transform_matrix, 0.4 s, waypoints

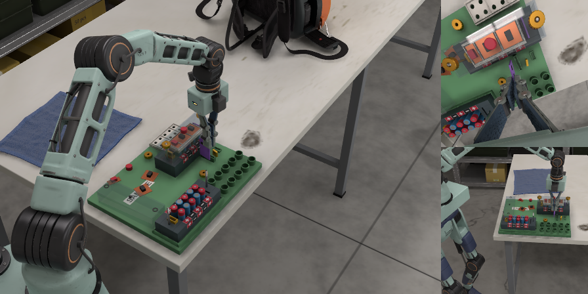R 558 306 970, 0 -1 -100, 97 23 0, 2. Base. Camera -101 -791 2066, 40 64 -66, 84 -54 0
matrix: -0.228 0.974 0.003 0.558 0.974 0.228 -0.007 0.306 -0.007 0.001 -1.000 0.970; gripper: 0.002
base: 0.000 0.000 0.000

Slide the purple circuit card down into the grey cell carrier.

matrix: -0.351 0.936 0.007 0.497 0.936 0.351 -0.005 0.208 -0.007 0.005 -1.000 1.063; gripper: 0.000
